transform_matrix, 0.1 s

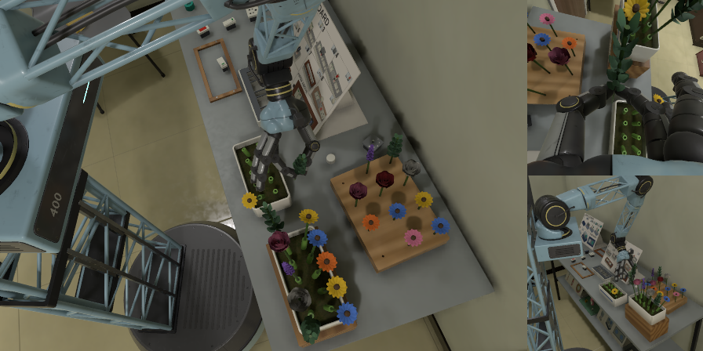R 492 174 214, 15 -68 -72, -92 -37 16, 0, tips 0 -14 175, 30 101 174, 0 9 177, -30 101 174. Camera 568 -251 1094, -16 42 -90, 99 4 -16
matrix: 0.373 -0.916 0.146 0.492 -0.632 -0.367 -0.682 0.174 0.679 0.162 -0.716 0.214; gripper: 0.000; thumb: 0.000 -0.014 0.175; index: 0.030 0.101 0.174; middle: 0.000 0.009 0.177; ring: -0.030 0.101 0.174

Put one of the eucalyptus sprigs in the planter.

matrix: 0.276 -0.961 -0.003 0.473 -0.708 -0.201 -0.677 0.161 0.650 0.189 -0.736 0.205; thumb: 0.000 -0.010 0.173; middle: 0.000 0.004 0.175
